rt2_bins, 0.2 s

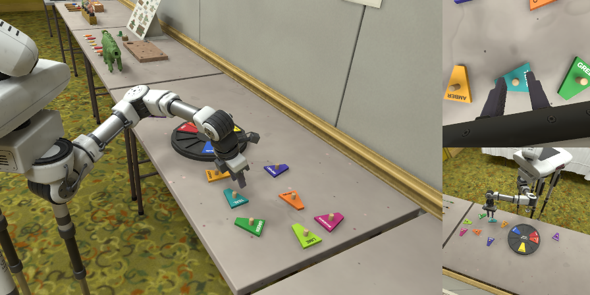R 749 128 81, 28 22 -93, 62 -79 -1, 31. Base. Camera 766 -713 715, -8 85 -53, 99 11 4

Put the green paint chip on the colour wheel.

0 145 91 125 128 129 115 183 128 128 128
